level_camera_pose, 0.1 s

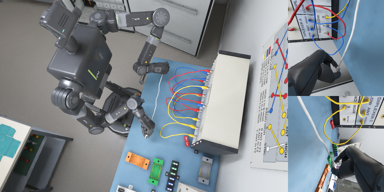R -110 1064 134, -23 64 -73, 94 -5 -33, 3, tips 14 34 124, 16 58 126, 7 45 64, -10 43 57, -22 42 51. L 25 1065 591, 36 64 68, -90 5 43, 3, tips 14 -34 124, 16 -58 126, 7 -44 64, -10 -43 56, -22 -41 51. Base. Camera 1150, -11 93 34, 99 12 0
R473766284477564427594495467003t500500500i500500500m500500500r500500500l500500500 L506766398536564568410505543003t500500500i500500500m500500500r500500500l500500500 B500500500

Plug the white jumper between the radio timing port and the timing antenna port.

R473765284479564426595495469000t501507498i501493498 L506765397538564566412505546000t501493498i501508498
